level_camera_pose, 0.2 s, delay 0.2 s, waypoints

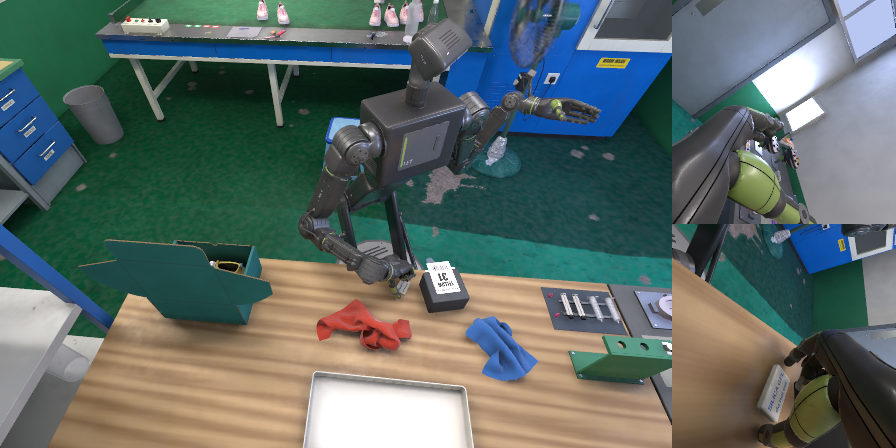R 224 1032 580, 43 87 -26, 52 0 86, 50, tips 14 2 124, 14 91 126, 6 44 74, -10 40 66, -21 39 59. L 781 636 972, 21 -15 -97, -97 4 -22, 96, tips 15 12 123, 21 -106 124, 4 -106 125, -13 -107 122, -28 -104 102. Base. Camera 1045, 0 77 63, 100 0 0
R556758395543587474552500586050t500500500i500500500m500500500r500500500l500500500 L695659493521485403403504478096t500500500i500500500m500500500r500500500l500500500 B500500500

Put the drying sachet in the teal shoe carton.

R556758395542587474552501586040t501507500i500493500
